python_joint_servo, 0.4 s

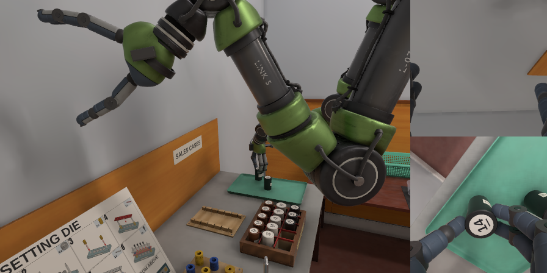R joints 25 13 62 -21 -39 -148, 536 -457 72, 0 0 -100, -71 71 0, 27, tips 0 -21 144, 12 23 146, -12 23 146. L joints 27 14 137 0 -108 0, 559 468 601, 88 46 -13, -11 -6 -99, 126, tips 0 75 145, 12 -74 147, -12 -74 147. Torso joints 813. Base. Camera 201 748 604, 44 -86 -28, -90 -44 -6
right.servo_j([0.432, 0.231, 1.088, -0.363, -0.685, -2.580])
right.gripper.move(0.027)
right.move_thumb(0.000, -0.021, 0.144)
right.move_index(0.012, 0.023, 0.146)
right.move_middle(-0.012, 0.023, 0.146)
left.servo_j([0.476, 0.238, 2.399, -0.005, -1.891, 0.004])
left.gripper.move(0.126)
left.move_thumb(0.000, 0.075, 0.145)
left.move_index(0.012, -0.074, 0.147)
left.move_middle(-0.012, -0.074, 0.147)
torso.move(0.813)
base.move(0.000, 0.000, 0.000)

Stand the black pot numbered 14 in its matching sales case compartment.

right.servo_j([0.364, 0.085, 1.491, -0.332, -0.949, -2.614])
right.gripper.move(0.012)
right.move_thumb(0.000, -0.008, 0.139)
right.move_index(0.012, 0.011, 0.142)
right.move_middle(-0.012, 0.009, 0.143)
left.servo_j([0.477, 0.237, 2.400, -0.004, -1.891, 0.004])
